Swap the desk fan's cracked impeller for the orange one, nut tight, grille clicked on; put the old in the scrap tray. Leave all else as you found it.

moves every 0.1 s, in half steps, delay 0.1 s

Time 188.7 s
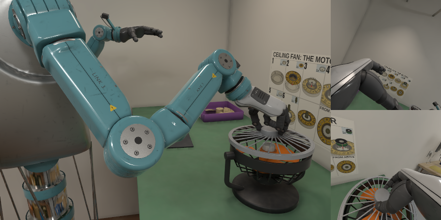C517 R561559394531587538577500436025t515518625i515571625m506544566e478546344 L477500501561526425420519443096t515512623i521394624m504394625e379547524

R500518498501500496500t501509499i501492499m500501499
R502520498t501510498i501491498m500500497
R500518500m500500497
R500510500t501507499i501492499
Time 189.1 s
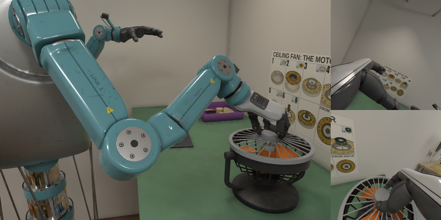C517 R561562393533586538577499436023t515520624i515572625m506544566e476547343 L477500501561526425420519443096t515512623i521394624m504394625e379547524

Rm500501498
Rt501510498i502489498
Rt500509499i501490498
Rt500508499i501492498
Rt500507499
Ri501493499
Rt500508499i501492499
R500504500t500507499i501493499
R500510500t500502500i500497500
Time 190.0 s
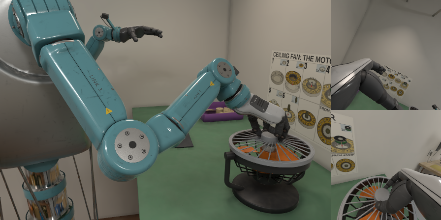C517 R561563393533586538577499436024t516519624i515571626m506545563e476547343 L477500501561526425420519442096t515512623i521394624m504394625e379547524

R500516500t500501500i500499500
R500524500t499500500i500499500
R502530502t499500500
R502534502
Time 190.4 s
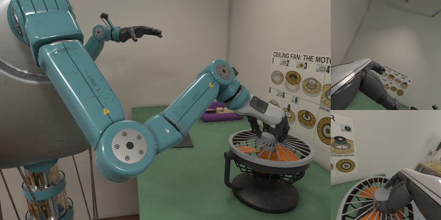C517 R561563393534586539577499436025t517519624i516572626m506545563e475547343 L476499501561526425420519443096t515512623i521394624m504394625e379547524

R503536504
R504502501500500500500i499500499
R504502501
Rt498502500
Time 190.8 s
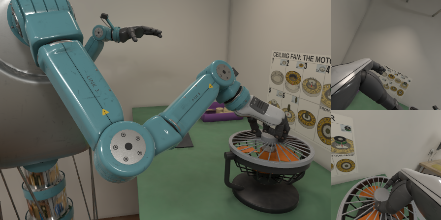C517 R561563393534585540577499436026t516517624i515572625m506545563e474548343 L477500501561526425420519442096t515512623i521394624m504394625e379547524

hold
hold
R502502500t500505500i501497500m500499511
R502500500t500512499i501491499m500499508
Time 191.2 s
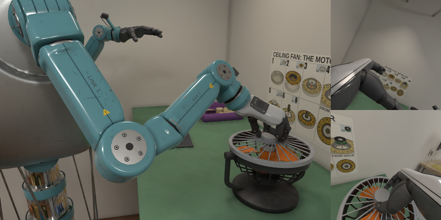C517 R561563393534585540577499436026t515517624i515572625m506545564e475548343 L477500501561526425420519442096t515512623i521394624m504394625e379547524

R502498500t501519497i502484497m500500503
R502496500t501518496m500500497
Rt501515497i502488497
Rt501511498i501492498m500500497
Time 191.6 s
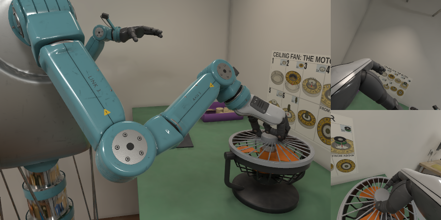C517 R561563393534586539577499436023t515519624i515570625m506544568e475548343 L477500501561526425420519442096t515512623i521394624m504394625e379547524

Rt501509499i501494499m500500497
Rt500507499i500496499m500500497
Rt500506499i500497500m500501499
Rt501505499i500498500m500500501
Ri500498500m500500503
Rt501504500i500499500m500500504
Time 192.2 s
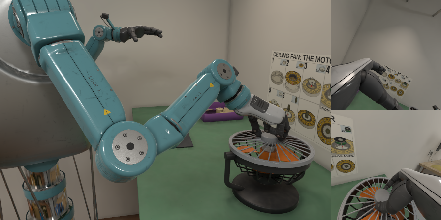C517 R561563393534585539577499436025t515518624i515571625m506544566e475548343 L477500501561526425420519442096t515512623i521394624m504394625e379547524

Rt501503500m500500502
Rt500501500i500499500m500500499
R502498500t500500499i500501500m500500498
Rt500499500m500500498
R498496498t500499500i500503500
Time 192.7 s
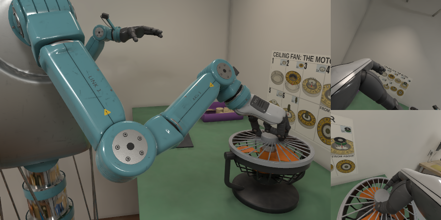C517 R561562393534585539577499436026t514516624i515571625m506544567e475548343 L477500501561526425420519443096t515512623i521394624m504394625e379547524

R492476491t500498500i500503500
R489452483t500495500i500507500m500500501
R495434468t500491500i500512500m500500504
R505430453t501487500i501516500m500500506e517466469
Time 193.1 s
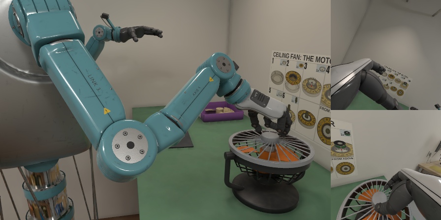C517 R560559392534585539577498436030t514515624i515574626m506544566e476546341 L477500501561526425420519443096t515512623i521394624m504394625e379547524

R522438436t501484500i501517500m500500505
R537450425t501490500m500500504
R541462429
R537470437
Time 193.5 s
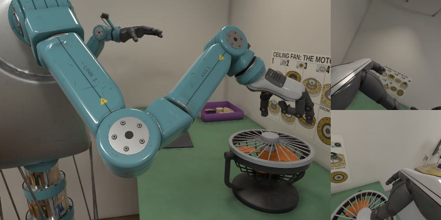C517 R564544379534585539577499436058t515497625i515595626m506544573e479539335 L477500501561526425420519443096t515512623i521394624m504394625e379547524

R529478451
R521484464
R511490482
hold
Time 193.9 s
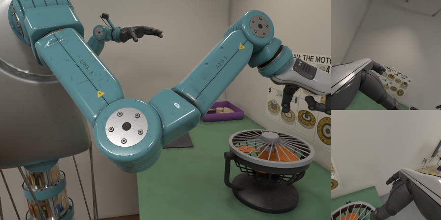C517 R570539368534585540577499436059t515496625i516596626m506544574e480535331 L477500501561526425420519442096t515512623i521394624m504394625e379547524

hold
hold
hold
hold
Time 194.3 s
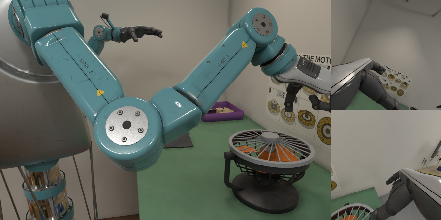C517 R571539367534585539577499436059t515496625i516596626m506544574e480535331 L477500501561526425420519442096t515512623i521394624m504394625e379547524

hold
hold
hold
hold
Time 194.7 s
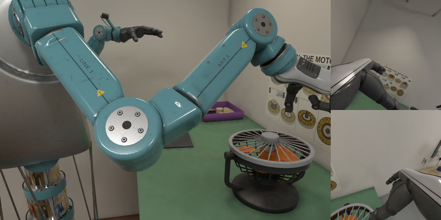C517 R571539367534585539577499436059t515496625i516596626m506544574e480535331 L477500501561526425420519443096t515512623i521394624m504394625e379547524

done
